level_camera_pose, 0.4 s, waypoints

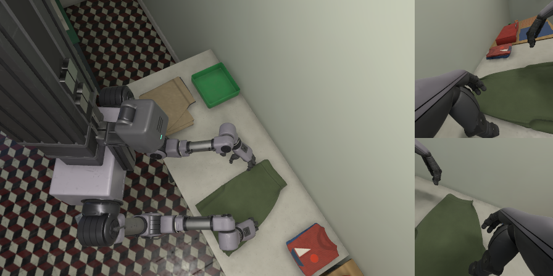R 238 1469 177, -6 98 19, 96 0 29, 75, tips 15 2 124, 25 91 125, 5 92 125, -15 92 122, -37 91 108. L 244 1469 458, -6 98 -20, -95 0 32, 74, tips 15 -2 124, 25 -91 125, 5 -92 125, -15 -92 122, -37 -91 108. Base. Camera 1641, 5 93 37, 100 -6 0
R560867294494598519596500529075t500500500i500500500m500500500r500500500l500500500 L561867365494598480405500532074t500500500i500500500m500500500r500500500l500500500 B500500500

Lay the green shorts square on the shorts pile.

R560867294494598520596500529075t500499500i500501499 Lr500501500 B499379612
